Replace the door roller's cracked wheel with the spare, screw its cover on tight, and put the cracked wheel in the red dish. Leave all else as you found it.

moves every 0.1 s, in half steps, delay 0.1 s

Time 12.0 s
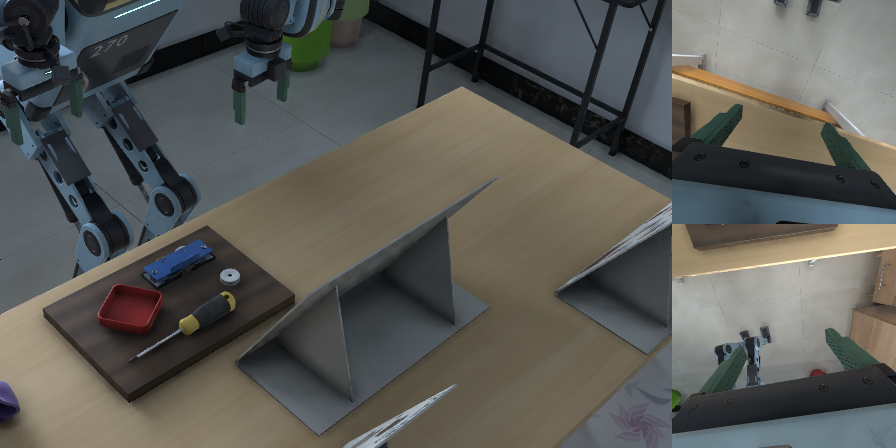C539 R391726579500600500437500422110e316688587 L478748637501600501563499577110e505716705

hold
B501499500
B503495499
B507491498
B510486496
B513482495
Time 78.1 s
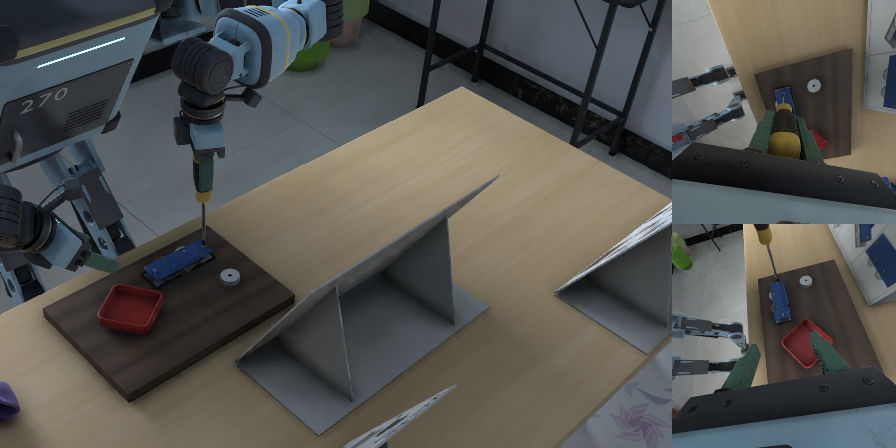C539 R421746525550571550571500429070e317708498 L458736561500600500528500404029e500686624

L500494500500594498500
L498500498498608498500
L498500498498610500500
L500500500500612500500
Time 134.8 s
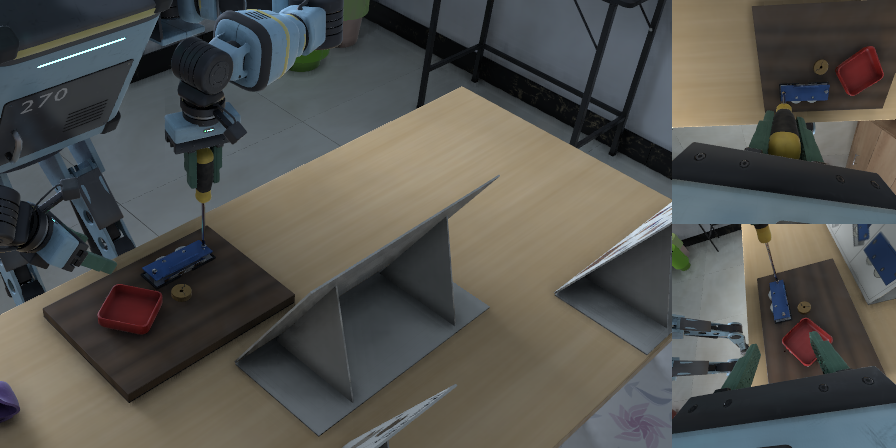C539 R420746524551571549569500428070e316696498 L458736560500600500405500470029e500691623

L500504500500606500500
L500504502498604500500
L500504502498604500500e502506502
L500504500500606500500
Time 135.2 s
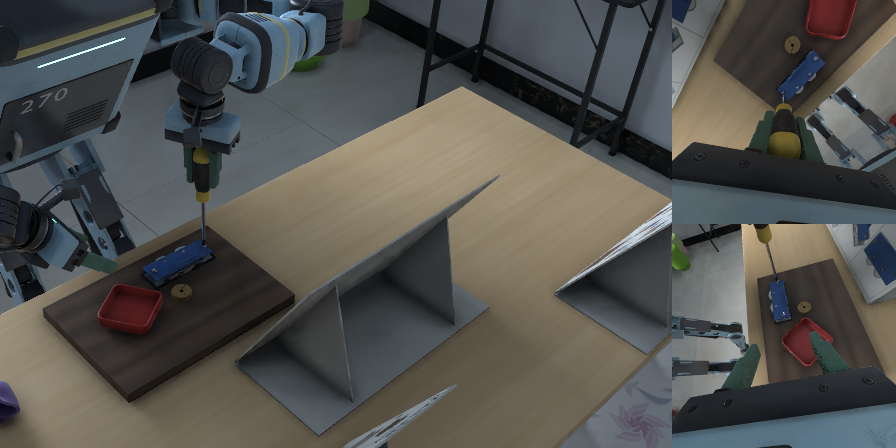C539 R420746524551571549570500428070e316696498 L458736560500600500412500548029e500693623

L500504500500606498500
L500504500500606498500
L502504500500606500500
L502504500500606500500
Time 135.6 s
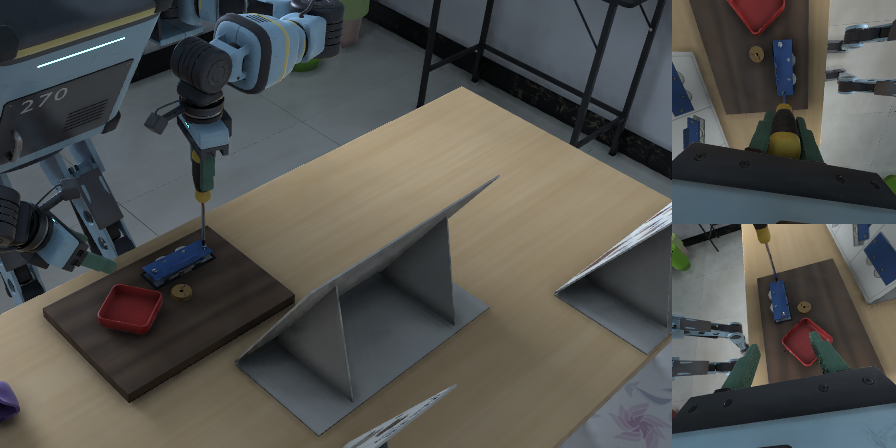C539 R420746524551571549569500428070e316696498 L458736560501600500464500593029e500694623

L502504500498604500500
L500504500498604498500e500502500
L500504500500606498500
L502504498500606498500
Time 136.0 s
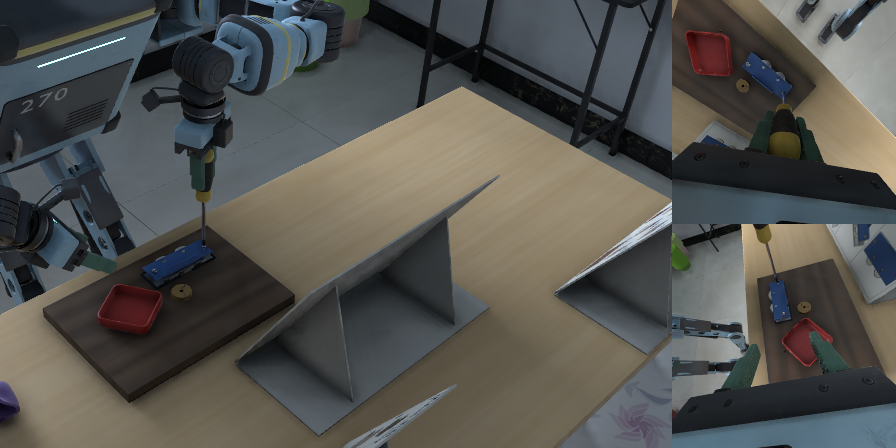C539 R420746524551571549569500428070e316696498 L458736561500600499543501590029e500695623

L502504498500604500500
L502504500498604500500
L500504500498606500500
L500502498498598500500e500500500
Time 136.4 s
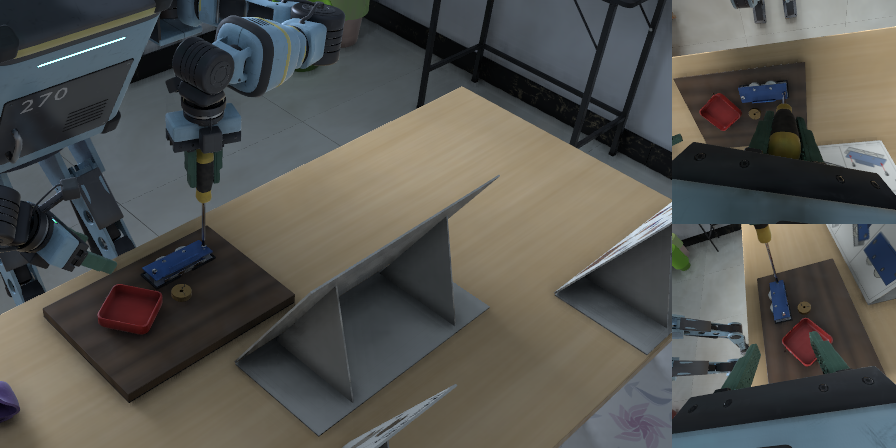C539 R420746524551571549569500428070e316696498 L458736561500600500595500532029e500697623

L500494498e500480502
L500486500500496500500e500466504
L500484500500444500500e500470504
L500494500500406500500e502482506
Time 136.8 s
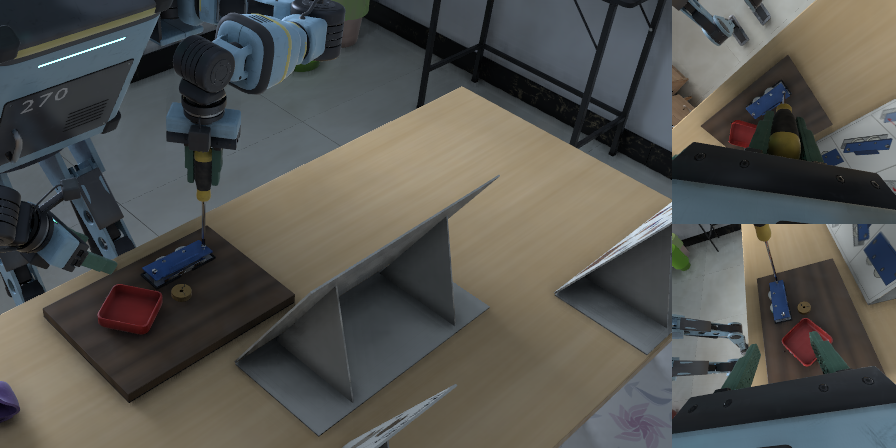C539 R420746524551571549570500428070e316696498 L458735561500600500600500494029e500693623

L500498500500390500500
L500500500500388500500
L498500500500388502500
L498498500500390502500
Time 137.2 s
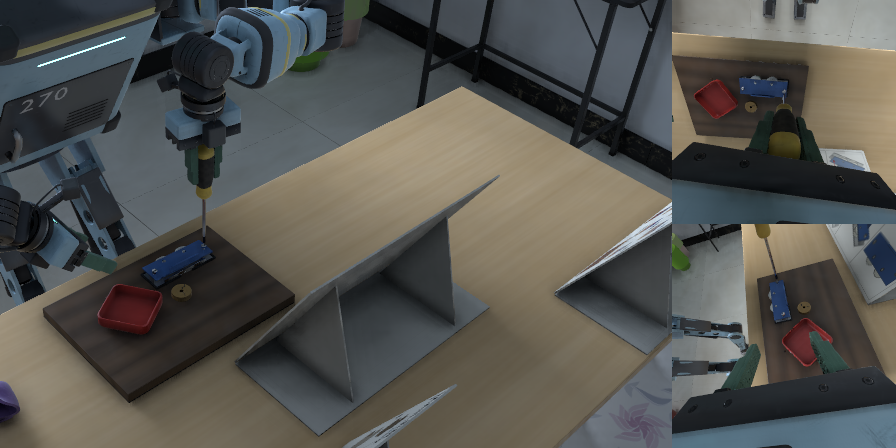C539 R420746524551571549569500428070e316696498 L458734560500600500567500574029e500690624

L500498500500390500500e500482502
L500500500500388500500
L500500500500388502500
L500498500500388502500
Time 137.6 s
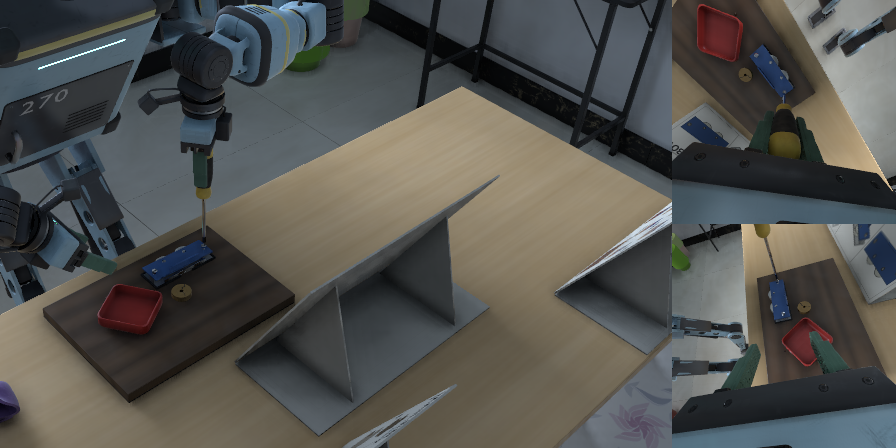C539 R420746524551571549570500428070e316697498 L458734561501600499500501600029e500688624

L500500500500388500500e498484502
L500500500500390500500
L500500500500388502500
L500500500500388502500e498482504
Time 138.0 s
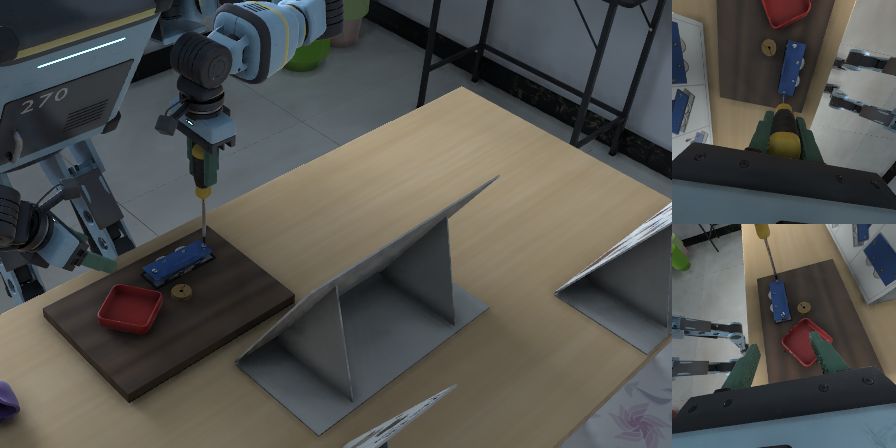C539 R420746524551571549569500428070e316696498 L458734560501600499425501566029e500685625

L500498498502388502500
L500498500502388500500
L500500500500388500500
L500500500500390500500e496478504
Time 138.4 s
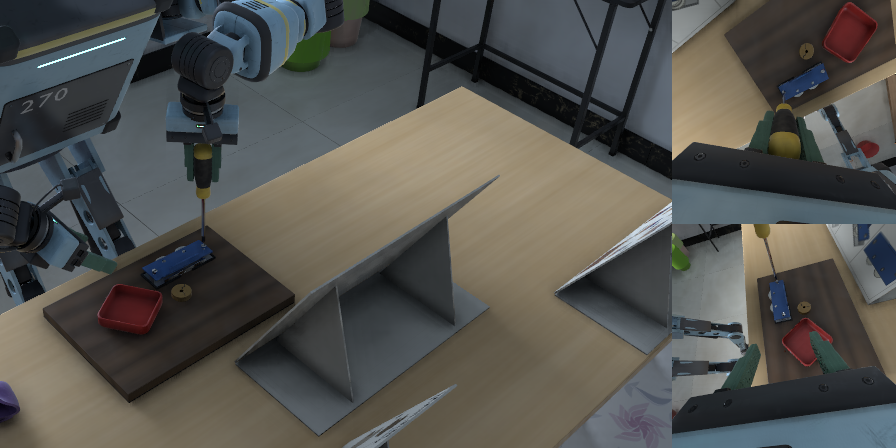C539 R420746524551571549569500428070e316696498 L458734560500600500401500485029e499682625

L500500500500390500500
L500498500500388502500
L500500500500388502500
L500500500500396500500
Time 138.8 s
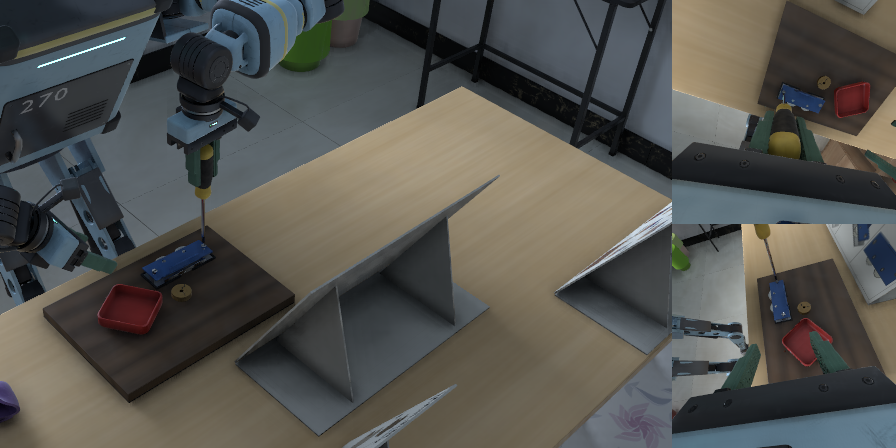C539 R420746524551571549569500428070e316696498 L458734560500600500456500410029e498677626

L500500500502436500500
L500498500
hold
L500500500500500500500
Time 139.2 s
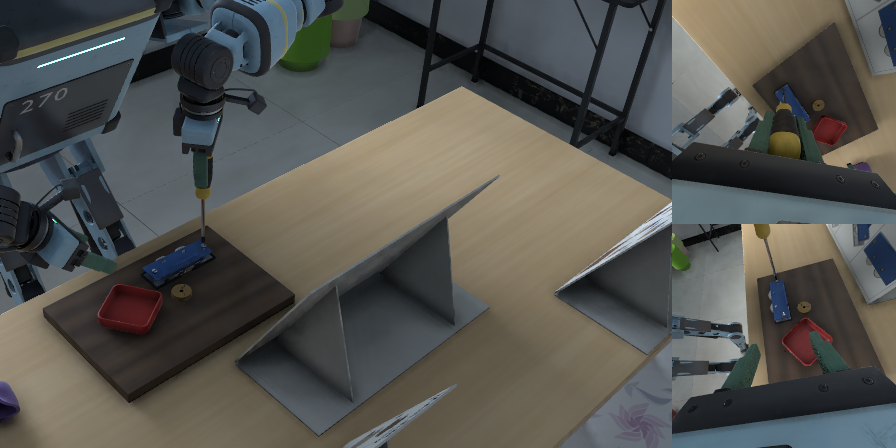C539 R420746524551571549569500428070e316696498 L458734560500600500493500400029e498676626

hold
hold
L500510500
L500518500500508500500
L500514500500548500500
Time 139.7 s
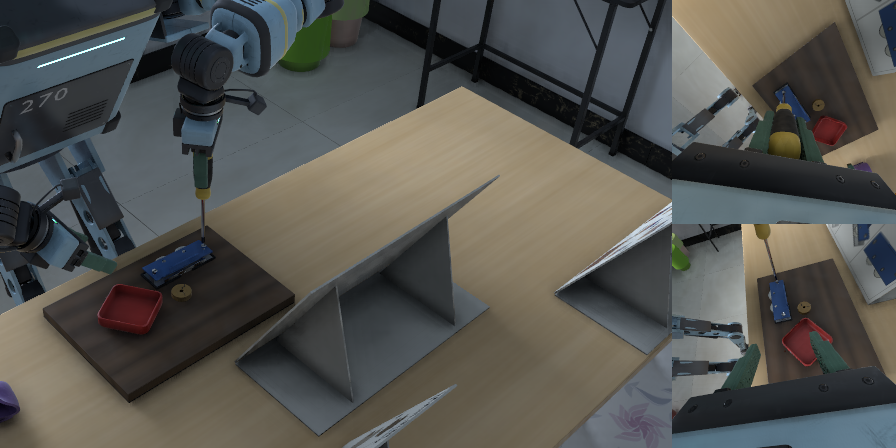C539 R420746524551571549569500428070e316696498 L458735560500600500493500400029e498677625

L500504500500590500500e504512500
L500504500500608500500
L500504500500612500500
L500504500498614500500
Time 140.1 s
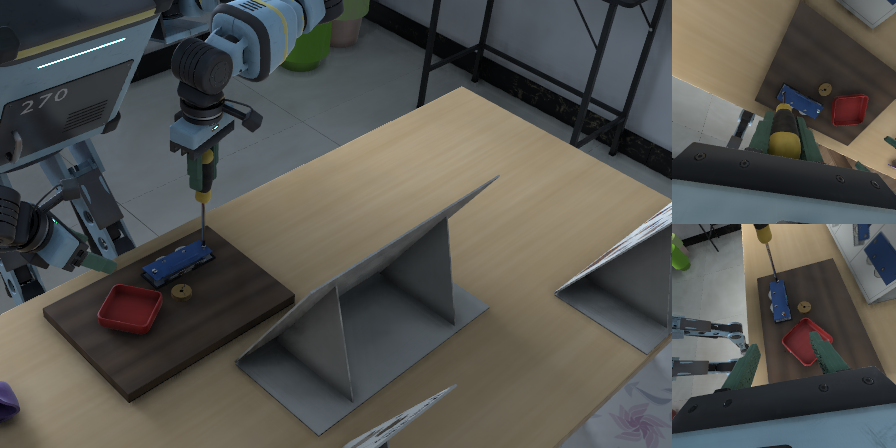C539 R420746524551571549570500428070e316696498 L458736560500600500441501419029e498679625

L500504500498614500500e504518498
L500504500500614500500
L500504500500616500500
L500504500498614500500e502514498
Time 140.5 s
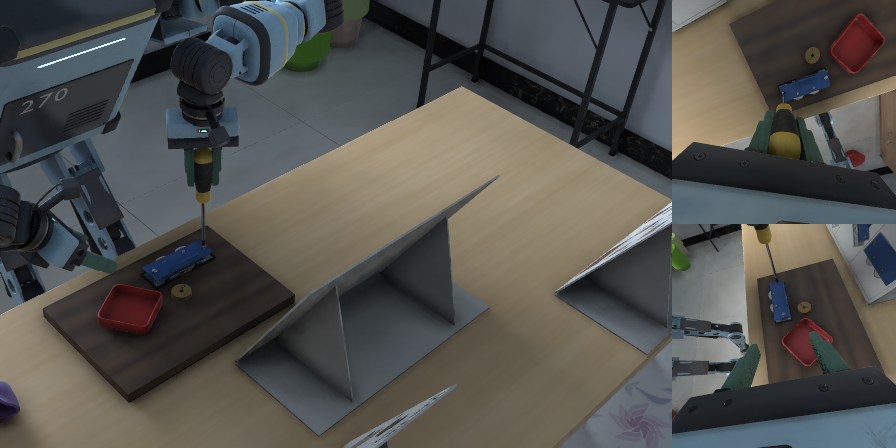C539 R420746524551571549569500428070e316696498 L458736560500600500400500504029e499684624

L502504500498614500500
L502504500500614500500
L500504500500612498500
L500504500498614498500e504510500
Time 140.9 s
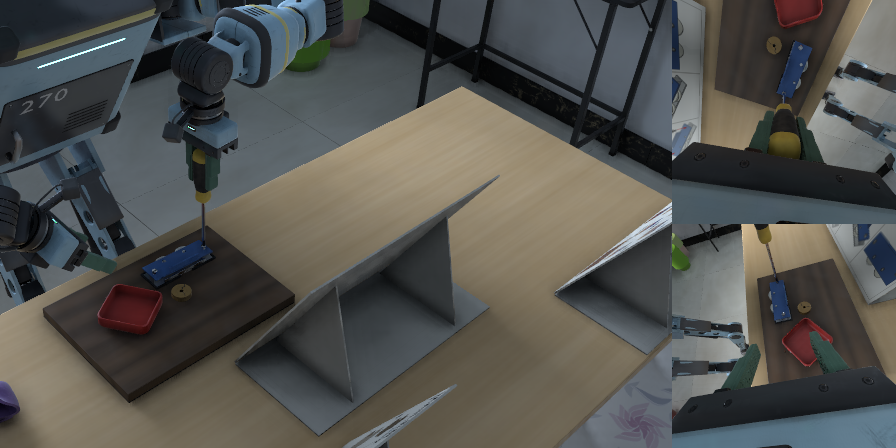C539 R420746524551571549569500428070e316696498 L458736560500600500430500571029e500686624

L502504500498614500500
L502504500500614500500
L502504500500614500500
L500504500498614498500
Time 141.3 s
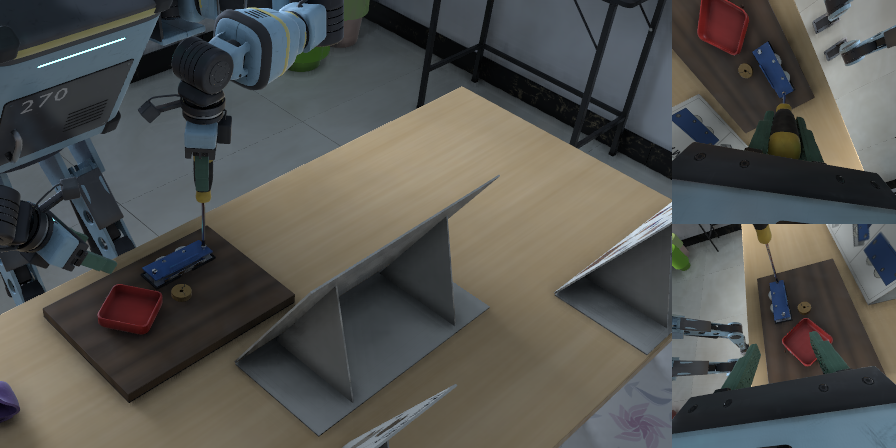C539 R420746524551571549569500428070e316696498 L458736561500600500509500600029e500689624

L500504500498614498500e500508498
L502504500500614500500
L502504498500614500500
L502504500498614500500
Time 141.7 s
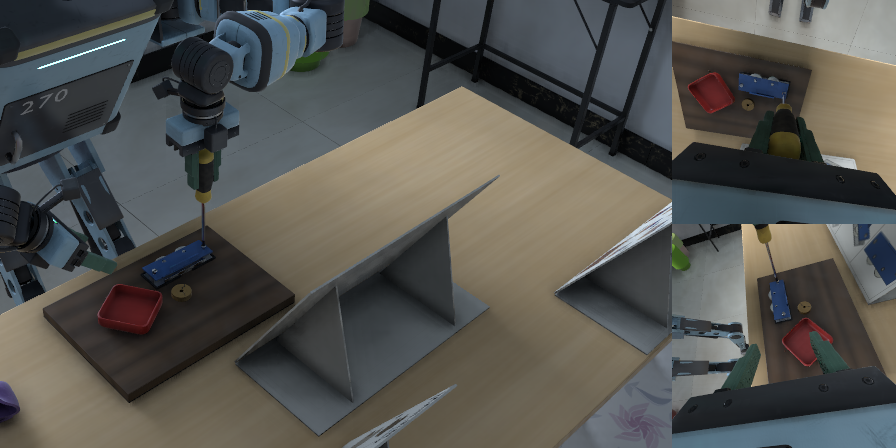C539 R420746524551571549569500428070e316697498 L458736561500600500588500548029e501692624

L500502500498604500500e500504500
L500494500
L500484498500498500500
L500486500500446500500
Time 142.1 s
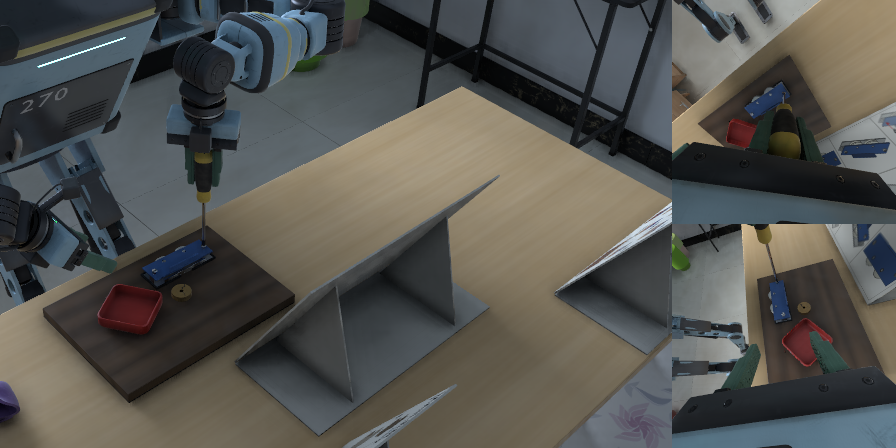C539 R420746524551571549569500428070e316696498 L458736561499600500600501494029e501692624

L498494500500408500500
L500498500500392500500
L500500500500388500500
L500500500500388502500e500482504
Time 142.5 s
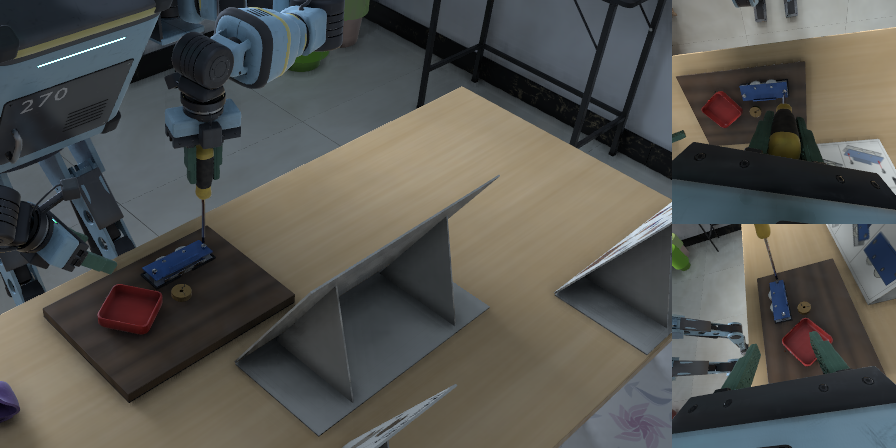C539 R420746524551571549569500428070e316696498 L458734560500600499586500552029e500690624

L500500500500390502500
L500498500502388502500
L500500500502388502500
L500498500500390500500
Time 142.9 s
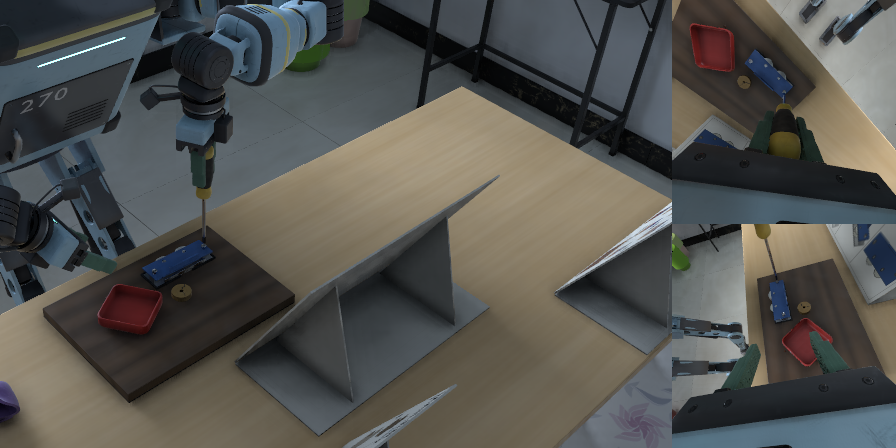C539 R420746524551571549569500428070e316696498 L458734560500600500506500600029e500687624

L500500500500388500500e498480504
L500500500500388500500
L500498500500388500500
L498498500500388500500
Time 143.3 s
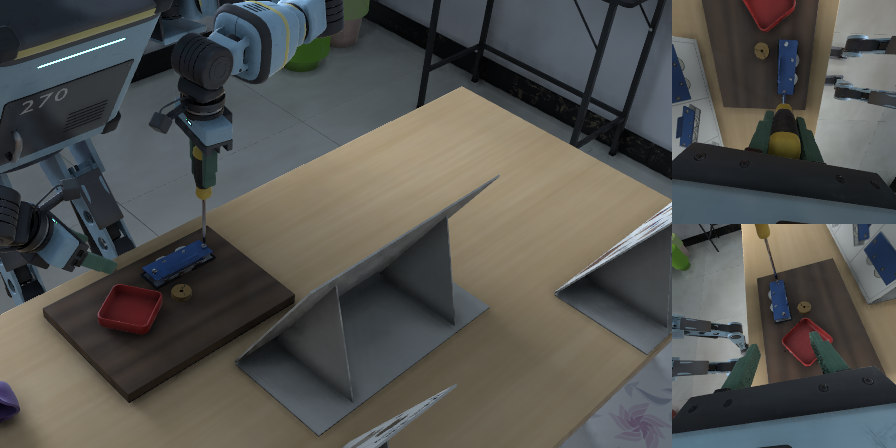C539 R420746524551571549570500428070e316696498 L458734560501600500429501570029e499683625

L500500500500388502500
L500500500500390502500e496482502
L500500500500390500500
L500500500500390500500
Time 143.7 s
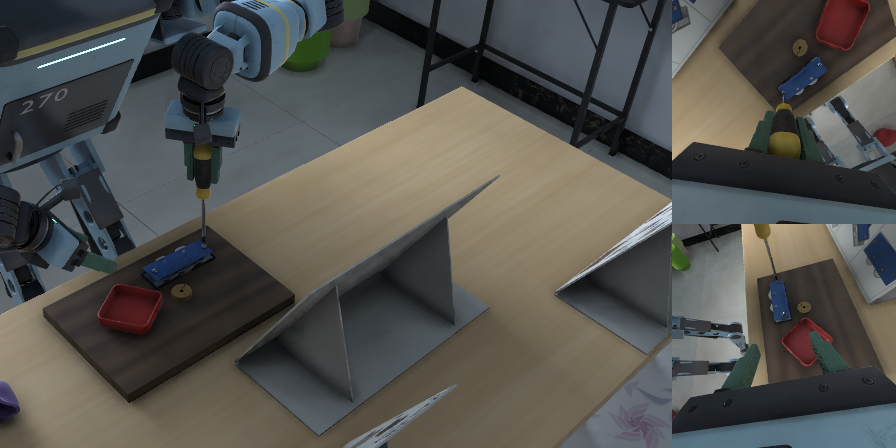C539 R420746524551571549570500428070e316696498 L458734560500600500400500492029e499680625

L500500500500388502500e496480504
L500500500502388502500
L500498500502388500500
L500500500500388500500
